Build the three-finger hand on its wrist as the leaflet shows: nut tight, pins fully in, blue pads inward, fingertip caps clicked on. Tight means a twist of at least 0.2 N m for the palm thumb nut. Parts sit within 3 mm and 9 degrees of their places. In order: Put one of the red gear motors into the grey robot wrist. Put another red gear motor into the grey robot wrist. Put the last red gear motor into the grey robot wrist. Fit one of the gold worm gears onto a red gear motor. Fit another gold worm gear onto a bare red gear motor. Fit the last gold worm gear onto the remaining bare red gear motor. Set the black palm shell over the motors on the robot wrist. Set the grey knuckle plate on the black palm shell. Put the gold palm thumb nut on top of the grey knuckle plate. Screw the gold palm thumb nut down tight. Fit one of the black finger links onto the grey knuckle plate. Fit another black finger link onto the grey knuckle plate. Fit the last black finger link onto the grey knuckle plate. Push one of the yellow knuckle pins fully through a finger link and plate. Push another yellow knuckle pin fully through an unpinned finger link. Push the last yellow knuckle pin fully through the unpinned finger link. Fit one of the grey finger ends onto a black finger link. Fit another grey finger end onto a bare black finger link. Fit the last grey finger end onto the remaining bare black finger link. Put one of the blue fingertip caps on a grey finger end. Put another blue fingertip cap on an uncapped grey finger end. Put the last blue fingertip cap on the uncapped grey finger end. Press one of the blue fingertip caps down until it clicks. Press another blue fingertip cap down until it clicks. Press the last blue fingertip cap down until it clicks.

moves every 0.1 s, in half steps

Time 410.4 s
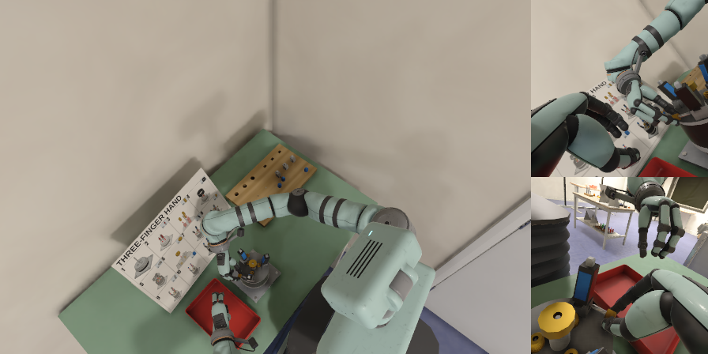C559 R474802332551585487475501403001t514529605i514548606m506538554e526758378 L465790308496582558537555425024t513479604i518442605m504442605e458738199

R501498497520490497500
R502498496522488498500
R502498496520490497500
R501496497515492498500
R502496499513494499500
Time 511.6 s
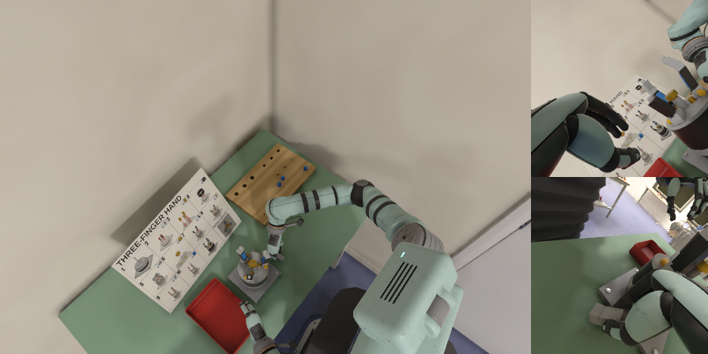C559 R507819356511599495463499407005t513527604i513551605m506538553e579767391 L484790302464572560538570439024t513479604i518442605m504442605e471757199

R506494501510476524500
R507494500508476524500
R506494501506476525500
R506494501505476527500
R506494501504476526500
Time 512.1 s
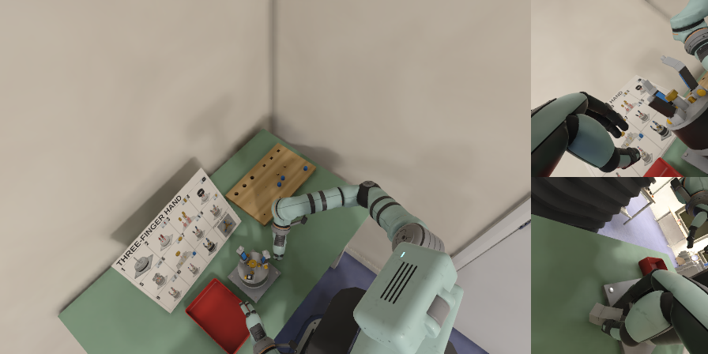C559 R508818357486599501486500401005t513527604i513551605m506538553e585769391 L484790302464572560538570439024t513479604i518442605m504442605e471757199

R508496502504474526500
R507494503502474527500
R507496503500476526500
R507496503497476525500
R507496503497476525500
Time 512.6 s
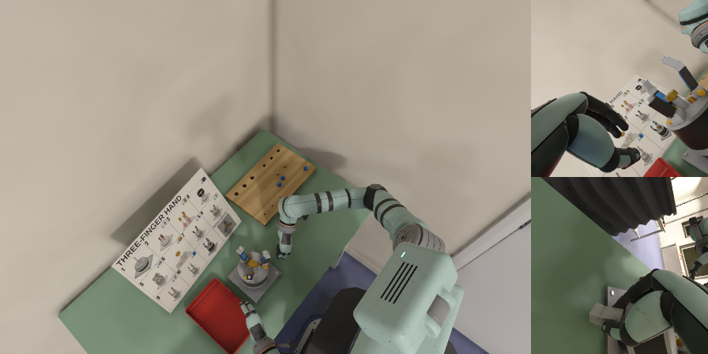C559 R508817357462592495511499401005t513527604i513551605m506538553e591772390 L484790302464572560538570439024t513479604i518442605m504442605e471757199

R505496504497476525500
R505496504495476526500
R505496504495476526500
R505496504494476525500
R505496504491476524500
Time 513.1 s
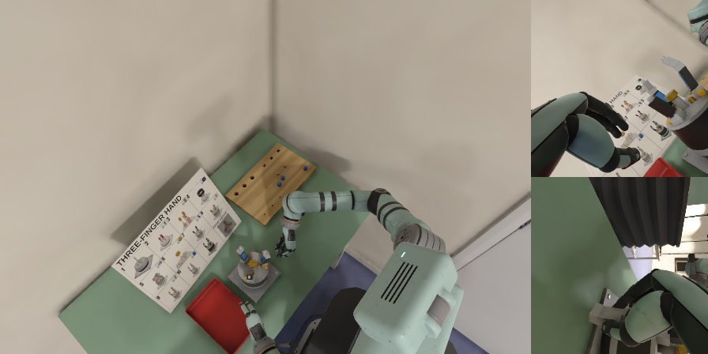C559 R509816358443580479534500406005t513527604i513551605m506538553e595776388 L484790302464572560538570439024t513479604i518442605m504442605e471757199

R506498506490476525500
R504496507490476525500
R503496505489476524500
R503498505489478521500
R503500505490480518500
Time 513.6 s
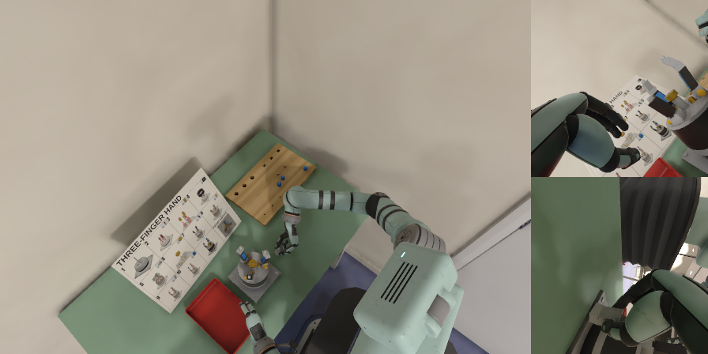C559 R509816360435563458554500416005t513527604i513551605m506538553e595778385 L484790302464572560538570439024t513479604i518442605m504442605e471757199

R502500503491486512500
R502502503495490508500
R504508502499494506500
R502512499
R502508499
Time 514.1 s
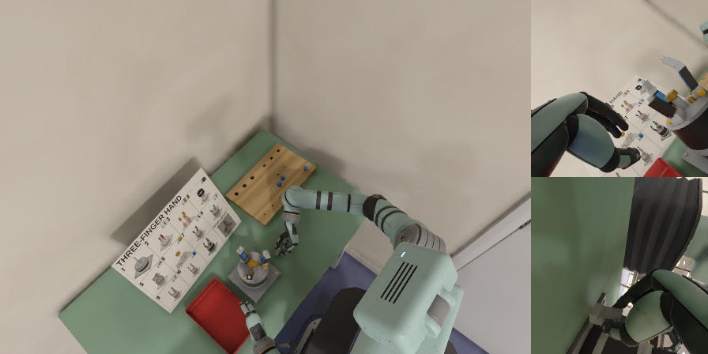C559 R509818360434557451560500420005t513527604i513551605m506538553e592780384 L484790302464572560538570439024t513479604i518442605m504442605e471757199

R502504499
hold
hold
R502496499
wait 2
R502500499497500499500
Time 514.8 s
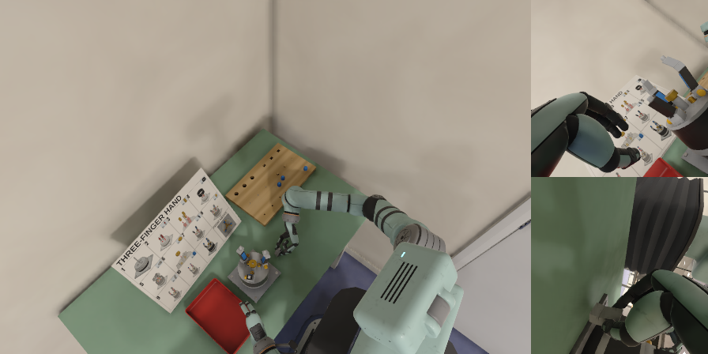C559 R510819360434557451560500420005t513527604i513551605m506538553e592780384 L484790302464572560538570439024t513479604i518442605m504442605e471757199

R502504499496500498500
R502504499496500498500t503520493i503482493
R502504499494500499500
R502506499
R502506499
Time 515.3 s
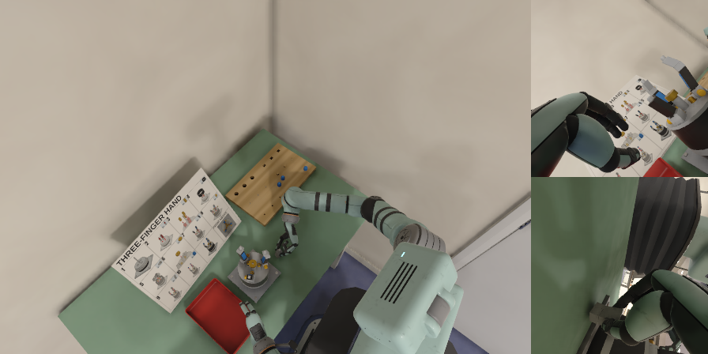C559 R510821360435556449560496420005t514528604i513552605m506538553e591781383 L484790302464572560538570439024t513479604i518442605m504442605e471757199

R502504499
R502502499
R502500499
Rt502514495i503485495
Rt501505499i501495499
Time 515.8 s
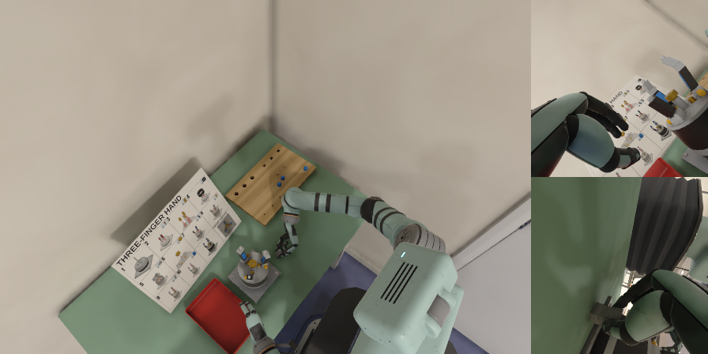C559 R510822360435556449560496420005t514528604i514552605m506538553e591781383 L484790302464572560538570439024t513479604i518442605m504442605e471757199

Rt500499500i499500500
Rt500499500i499501500
Rt500498500i499501500
Rt500498500i500502500
Rt500494500i500505499m500500501
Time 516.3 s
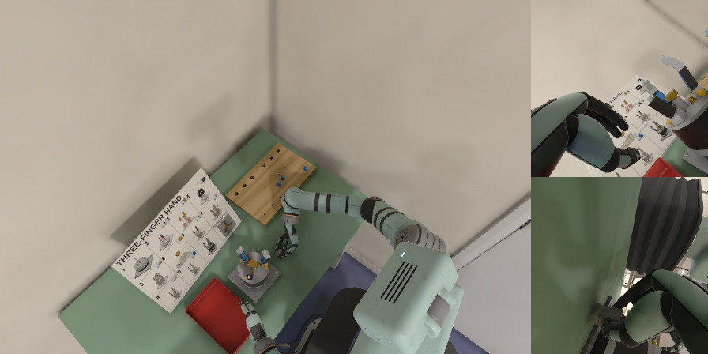C559 R510822360435556449560496420009t513524604i513555606m506538553e591781383 L484790302464572560538570439024t513479604i518442605m504442605e471757199

Rt500494500i500506499m500501503
Ri500504500m500499505
Rm500500505
Rm500500505
Rm500499504
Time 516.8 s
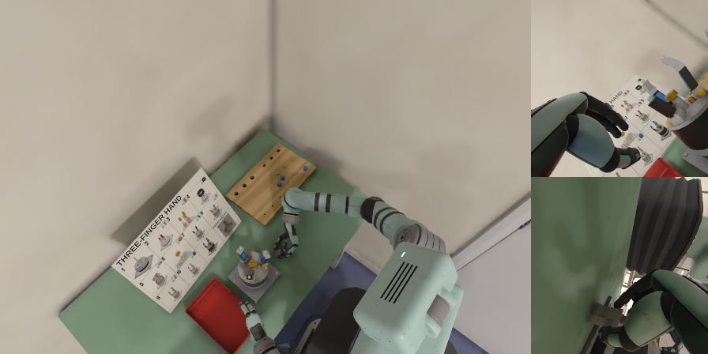C559 R510822360435556449560496420017t513519604i513560605m506538560e591781383 L484790302464572560538570439024t513479604i518442605m504442605e471757199

Rm500500502
R502498499m500500501
Rm500500501
hold
R502490499
R501480497
R501470497
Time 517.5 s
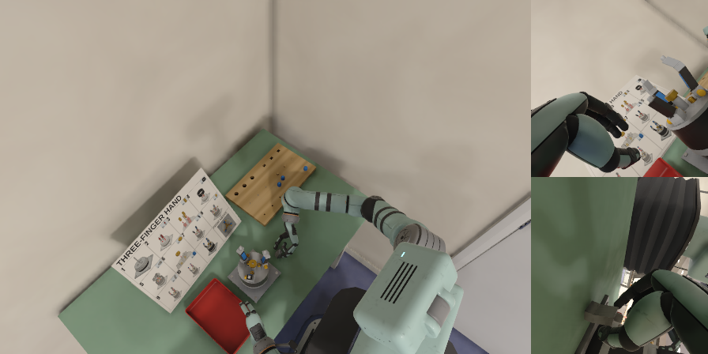C559 R510819360435556449560496420017t513519604i513560605m506537562e591780383 L484790302464572560538570439024t513479604i518442605m504442605e471757199

R502466499
R503476501
hold
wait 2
Rt500499500i500501500m499500501
Rt500493502i501509502m499500509
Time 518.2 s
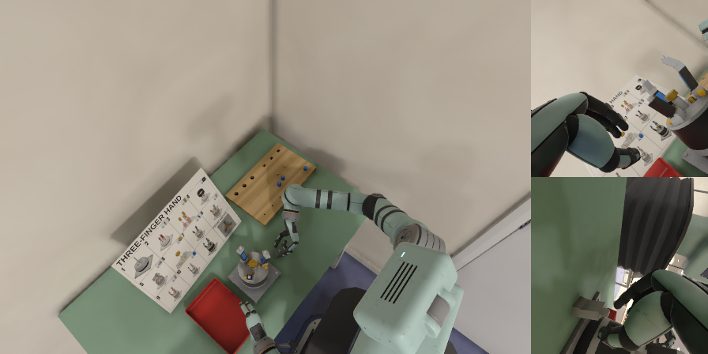C559 R510816360435556449560496420017t513519604i513560605m505537562e592779385 L484790302464572560538570439024t513479604i518442605m504442605e471757199

Rt500483502i503518502m498511529
Rt500476499i505523499m498537539
Rt500478497i505519497m500549531
Ri505511497m502537513
Ri503506498m502521501
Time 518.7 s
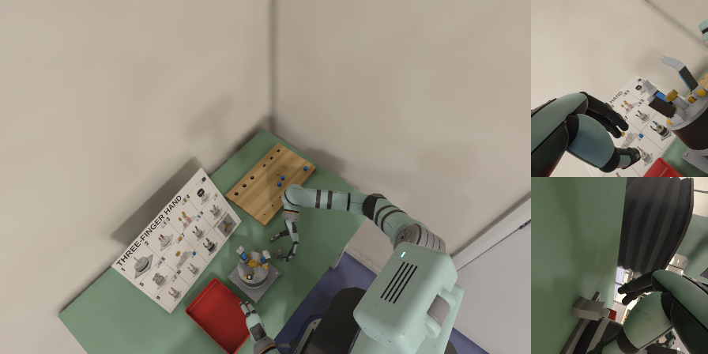C559 R510816360435556449560496420079t513492604i519586605m504581606e592779385 L484790302464572560538570439024t513479604i518442605m504442605e471757199

Rm501509499
Rm500505500
hold
hold
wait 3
R501494497502502499500t500508501i500498500m500497500
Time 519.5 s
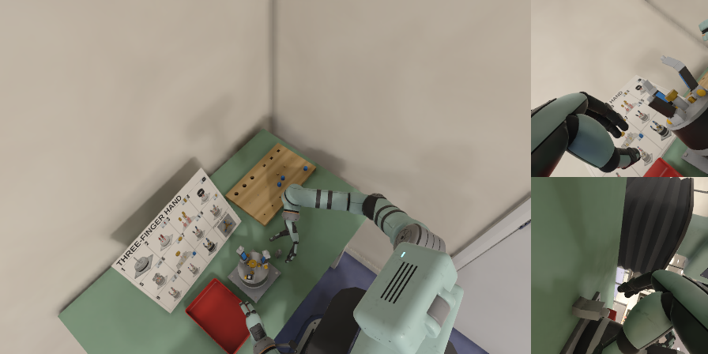C559 R510816360435556449559496420081t513490603i520586605m505590605e592779385 L484790302464572560538570439024t513479604i518442605m504442605e471757199

R501490497502506499500t500514501i500492500m500491500
R502490499502512496500t500516501i500490500m500488500
R502490499504516495500t500513500m500488500
R503490498504520495500t500513500i500492499m500488500
R502488496505524492500t500513500i500490500m500488500
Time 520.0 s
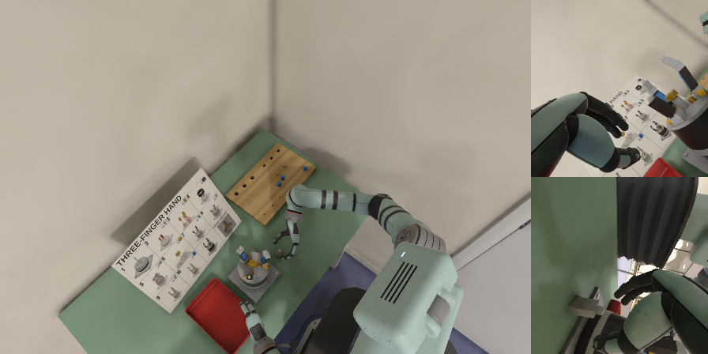C559 R510814360431561461547497412048t513511604i520572605m505572605e597779385 L484790302464572560538570439024t513479604i518442605m504442605e471757199

R501488494505530490500t500507500i500489500m500488500
R501488494504534488500t500504500i500490500m500490500
R502486496504534488500t500503500i500495500m500495500
R502486496503534489500t500501500i500499500m500499500
R501488494502534487500t500508499i500496499m500496499
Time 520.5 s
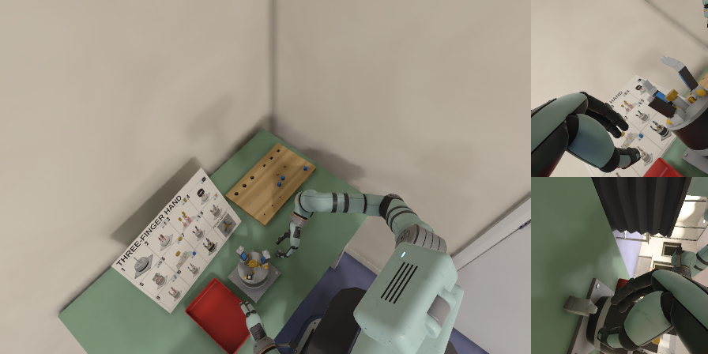C559 R510811360430570487516497401031t513518604i520562606m505562605e606779384 L484790302464572560538570439024t513479604i518442605m504442605e471757199

R501488494502534487500t500501500i500498500m500499500
R500488496502534487500t501508499i500494499m500495499
R500488496500534486500t500498500i501500500m501500500
R500488496499534487500i500501500m500501500
R500488496497534488500
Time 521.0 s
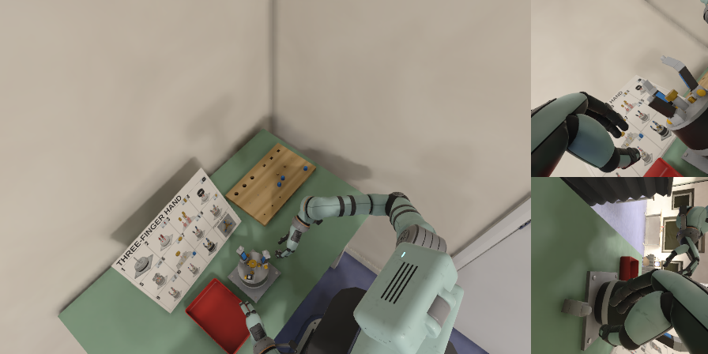C559 R509809360440579509482497402026t513520604i520559605m505559605e609778385 L484790302464572560538570439024t513479604i518442605m504442605e471757199

R501488497497534488500
R501488497497534488500
R500488496495534489500
R500488496494536487500
R499490498494536487500
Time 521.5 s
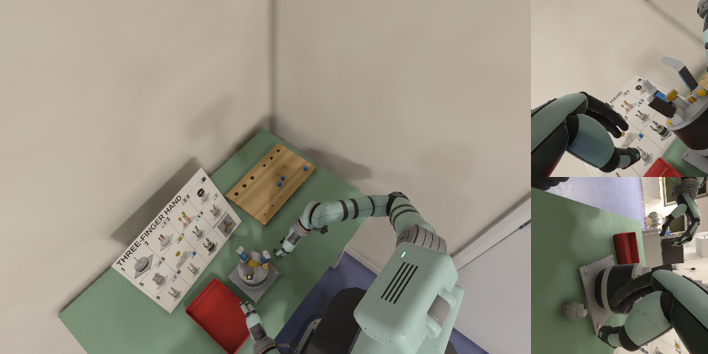C559 R509807360456587523450498413028t513519604i520559605m505560605e609777385 L484790302464572560538570439024t513479604i518442605m504442605e471757199

R499490498493534488500e488514489
R500490496491534489500
R499490498494534490500
R499488498492534491500
R499488498489534490500
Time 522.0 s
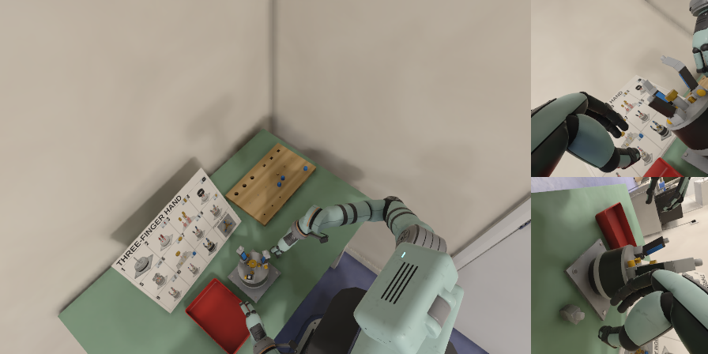C559 R509805360473592528424498435028t513519604i520559605m505560605e606781383 L484790302464572560538570439024t513479604i518442605m504442605e471757199

R499490498489534490500
R499490498490536492500
R499488498489536493500
R499490498489534493500e483516484
R500496500490534495500
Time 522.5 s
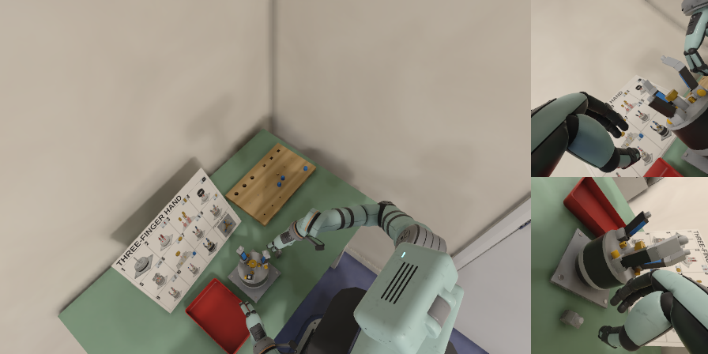C559 R509803360489597524407499464028t513519604i520559605m505560605e601784380 L484790302464572560538570439024t513479604i518442605m504442605e471757199

R500502500488534496500
R500504500486534497500
R500504500486534497500
R500504500487534498500
R500504500487534498500
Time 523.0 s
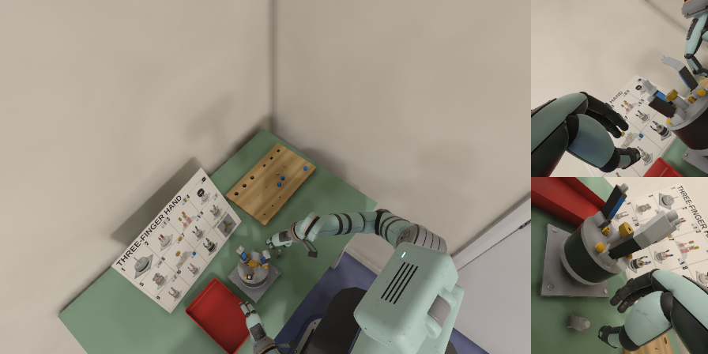C559 R509805360498599512400499497028t513519604i520559605m505560605e598788375 L484790302464572560538570439024t513479604i518442605m504442605e471757199

R502504499487534498500
R501504502488534500500
R501506502488534503500
R503506501488534503500
R503504501488534503500
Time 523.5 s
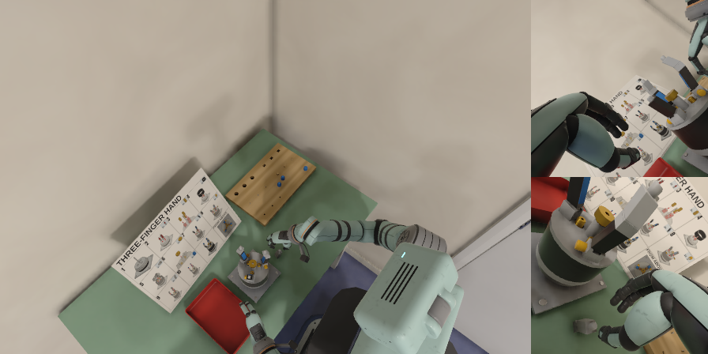C559 R509807360500600500404500530028t513519604i520559605m505560605e597793367 L484790302464572560538570439024t513479604i518442605m504442605e471757199

R502504499488534503500
R502506499489534505500
R503506501490536506500
R503506501488536507500
R503506501488534507500
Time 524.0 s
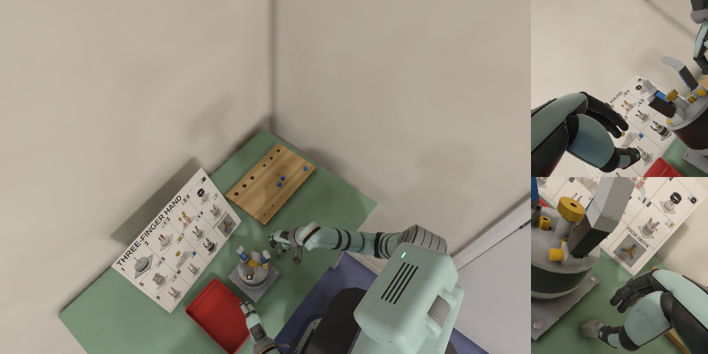C559 R509809359492599489420501560028t513519604i520559605m505560605e597798357 L484790302464572560538570439024t513479604i518442605m504442605e471757199

R504508500491534508500
R504506500492534510500
R503506501492530510500
R503506501493526507500
R504508500496520505500
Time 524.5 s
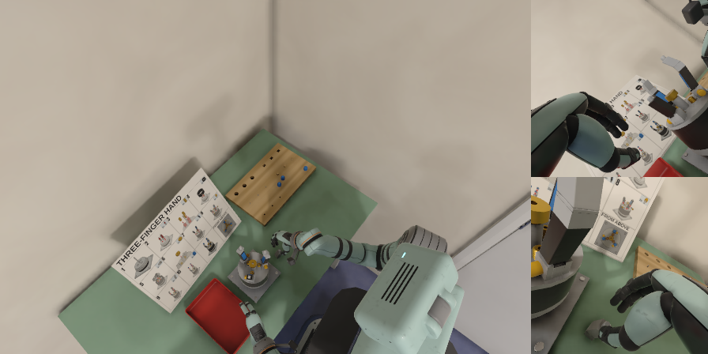C559 R509812360481597484440501580028t513519604i520559605m505560605e599802347 L484790302464572560538570439024t513479604i518442605m504442605e471757199

R502512499498514504500
R502514499
R503514501
R503508501
R502502499
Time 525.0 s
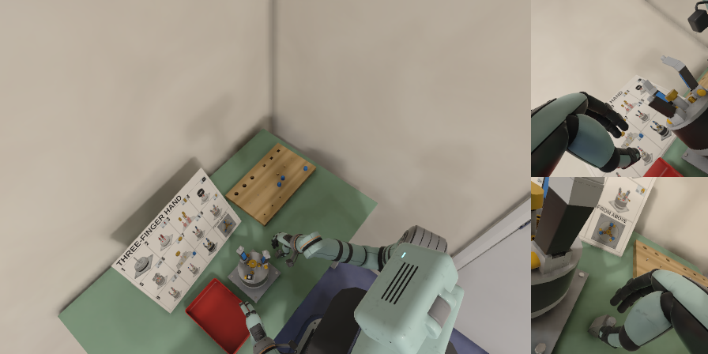C559 R509815360479597485444501583028t513519604i520559605m505560605e600802346 L484790302464572560538570439024t513479604i518442605m504442605e471757199

R502500499
hold
hold
R502504499500502500500
R503510501
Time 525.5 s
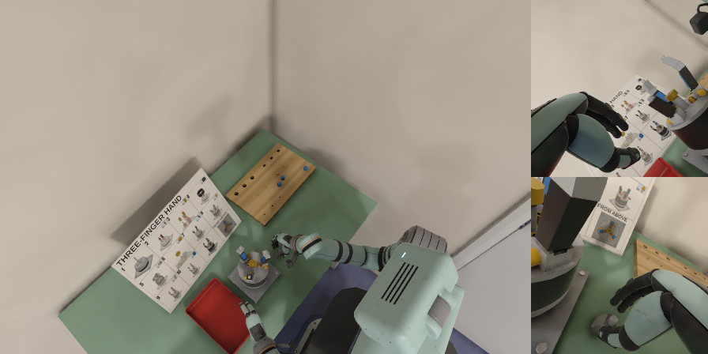C559 R509817359479597485444501583028t513519604i520559605m505560605e601802346 L484790302464572560538570439024t513479604i518442605m504442605e471757199

R503514501498502501500
R502516499498502501500t500502500i500498500m500498500
R502512499i500499500m500499500
R503508501t500507499i500497499m500497499
R503506501t500500501i501500500m501500500
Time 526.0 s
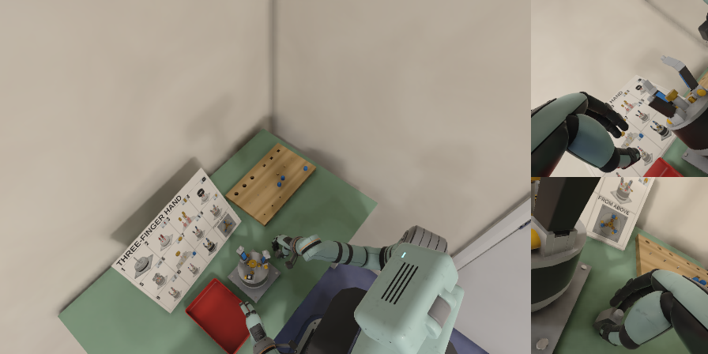C559 R509821360479597484445502584021t513523604i520557605m505558604e602802346 L484790302464572560538570439024t513479604i518442605m504442605e471757199

Rt500504500i500498500m500498500
Rt500498501i500500501m500500501
R502498499t500503499i500499500m500499500
Rt500501500i500499500m500499500
Rt500504500i500495500m500495500
hold
Rt500504500i500495500m500496500
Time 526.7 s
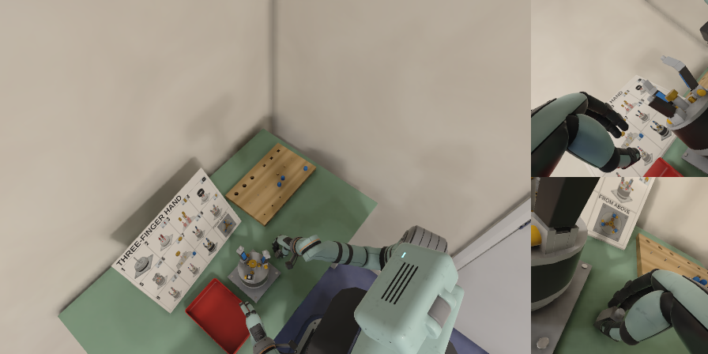C559 R509821359479596484445502584015t513526605i520553606m505554605e603802346 L484790302464572560538570439024t513479604i518442605m504442605e471757199

Rt500501500i500499500m500499500
Rt500506498i499497499m500498499
Rt501511496i499495498m500496498
Rt501514496i499494498m500494498
Rt501512496
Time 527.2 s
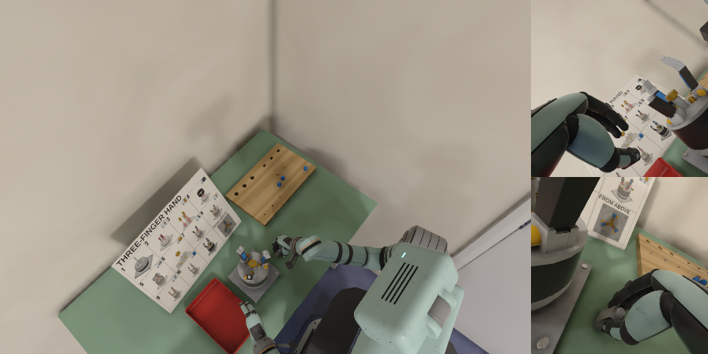C559 R509821359479596484445502584013t513527604i520553605m506553605e602802346 L484790302464572560538570439024t513479604i518442605m504442605e471757199

Rt501512496i499493498m499494498
hold
hold
R502492499
R502486499
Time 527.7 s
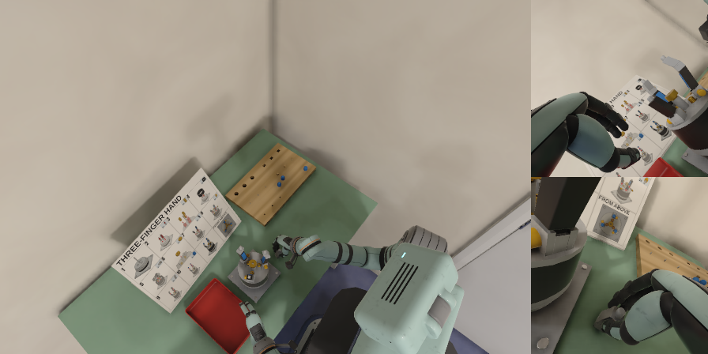C559 R509820359479596484445502584013t513527604i520553605m505553605e602802346 L484790302464572560538570439024t513479604i518442605m504442605e471757199

R501480502
R503474501e490500504
R503462498500496500500
R502452496500490500500
R502444492502480499500
